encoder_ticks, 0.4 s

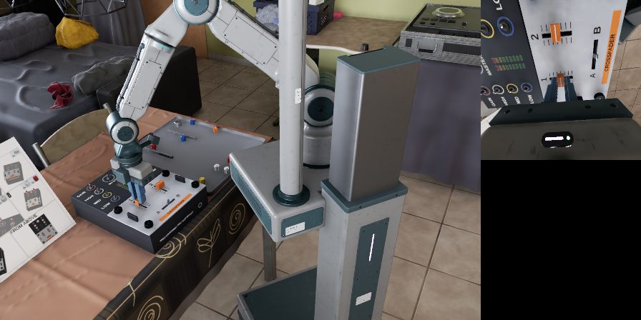R joints -63 43 16 106 -20 33 -33, 192 483 103, 0 1 -100, -82 -57 -1, 13. Torso joints 548. Base. Camera -800 528 842, 78 -28 -56, -37 -93 -6
1336,2541,2229,3257,1815,2421,1674,13,548,0,0,2048

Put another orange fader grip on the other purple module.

1336,2542,2229,3257,1815,2419,1674,38,548,0,0,2048
